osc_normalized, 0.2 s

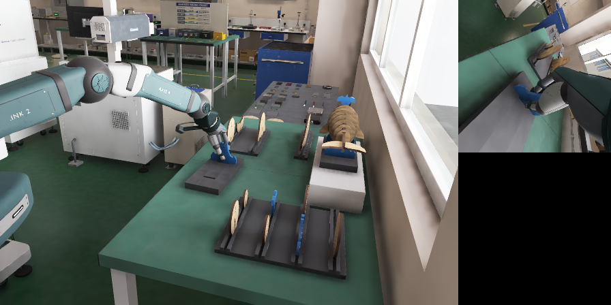R 514 649 47, 30 -6 -95, 22 97 1, 3, tips 15 37 124, 21 54 125, 4 54 125. Base. Camera 590 -462 541, -5 92 -40, 100 7 3

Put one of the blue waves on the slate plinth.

[0.004, 0.000, -0.007, 0.000, 0.000, 0.000, 1.00, 0.000, 0.000, 0.000, 0.000, 0.000, 0.000, 0.000, 0.000, 0.000, 0.000, 0.000, 0.000]
